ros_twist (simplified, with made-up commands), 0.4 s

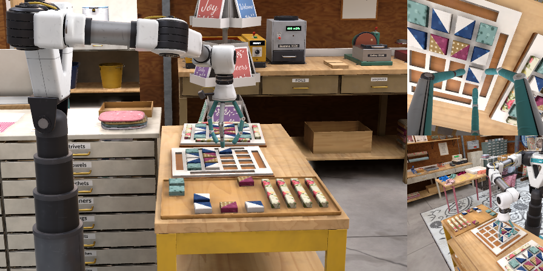R 540 198 53, 0 0 -100, 11 99 0, 57, tips 0 -35 199, 30 18 199, -30 18 199. Base. Camera 659 -1818 605, -9 96 -25, 100 9 -1

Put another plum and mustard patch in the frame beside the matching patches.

twist: {linear: {x: 0.040, y: -0.157, z: 0.031}, angular: {x: 0.00, y: 0.02, z: 0.02}}
gripper: {position: 0.062}
thumb: {thumb_x: 0.000, thumb_y: 0.000, thumb_z: 0.000}
index: {index_x: 0.000, index_y: 0.000, index_z: 0.000}
middle: {middle_x: 0.000, middle_y: 0.000, middle_z: 0.000}
cmd_vel: {linear: {x: 0.000, y: 0.000}, angular: {z: 0.000}}
